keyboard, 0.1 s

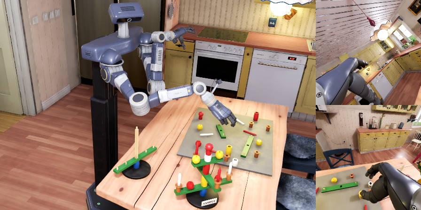R 397 829 1444, 44 84 31, 57 0 -82, 44, tips 15 18 124, 24 76 126, 6 77 125, -10 40 66, -22 39 60. L 224 584 2021, 63 64 44, -53 77 -37, 96, tips 15 12 123, 21 -106 124, 4 -106 125, -13 -107 122, -28 -104 102. Base. Camera 1063, 2 46 89, 100 -4 0

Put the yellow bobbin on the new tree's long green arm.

R> d1 f11
